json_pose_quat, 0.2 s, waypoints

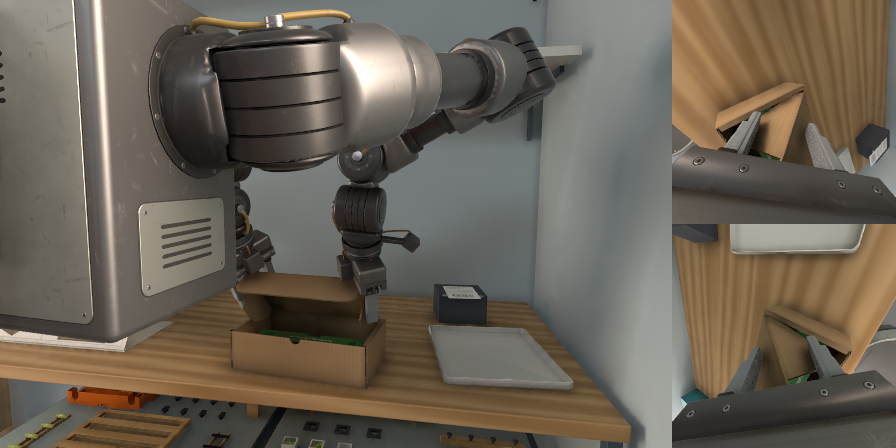R 500 -231 132, 46 6 -89, -76 -50 -42, 62. L 506 -6 131, 45 -9 -89, 73 -53 42, 63. Base. Camera -276 -411 365, 95 29 -10, 29 -96 0
{"right": {"position": [0.500, -0.231, 0.132], "rotation": [0.144, -0.845, 0.480, -0.189], "gripper": 0.062}, "left": {"position": [0.506, -0.006, 0.131], "rotation": [0.149, 0.856, 0.461, 0.182], "gripper": 0.063}, "base": [0.000, 0.000, 0.000]}

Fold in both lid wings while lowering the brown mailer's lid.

{"right": {"position": [0.496, -0.232, 0.117], "rotation": [0.150, -0.842, 0.477, -0.203]}, "left": {"position": [0.502, -0.007, 0.116], "rotation": [0.154, 0.853, 0.459, 0.195], "gripper": 0.062}}
